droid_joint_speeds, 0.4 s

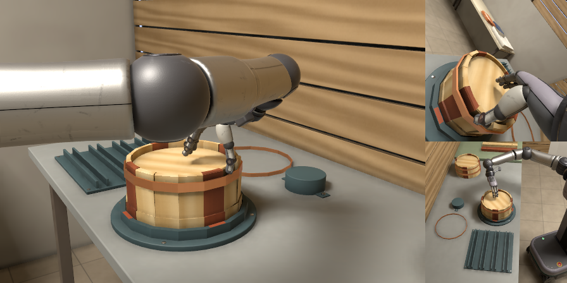R joints 94 58 82 64 -40 -81 -86, 533 -255 120, 1 16 -99, 6 99 16, 81, tips 15 -7 103, 17 88 105, 3 90 105, -10 90 102. Torso joints 725. Base. Camera -98 -646 380, 82 50 -29, 52 -86 0

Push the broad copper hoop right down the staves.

[-0.03, -0.64, 0.00, -1.05, 0.04, -0.72, -0.63, 0.00, -0.005, -0.010, 0.000, 0.000, 0.000, 0.000, 0.000, 0.000, 0.000, 0.000, 0.000, 0.000, 0.001, 0.000, 0.000, 0.000]
